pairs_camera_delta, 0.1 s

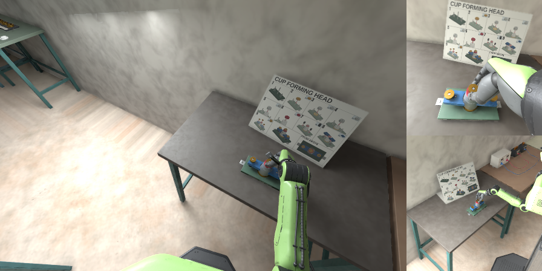R 286 111 752, -28 32 90, 73 -53 42, 11, tips 14 29 124, 15 65 126, 7 45 63, -10 43 56. Base. Camera 767, 0 -62 -78

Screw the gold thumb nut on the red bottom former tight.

position x=+0 y=+0 z=-1 rotation rx=-0.1 ry=+0.2 rz=+0.3 grip=+2 thumb thumb_x=+0 thumb_y=-2 thumb_z=+0 index index_x=+0 index_y=+2 index_z=+0 middle middle_x=+0 middle_y=+0 middle_z=+0 ring ring_x=+0 ring_y=+0 ring_z=+0 | base forward=+0 left=+0 turn_left=+0.0
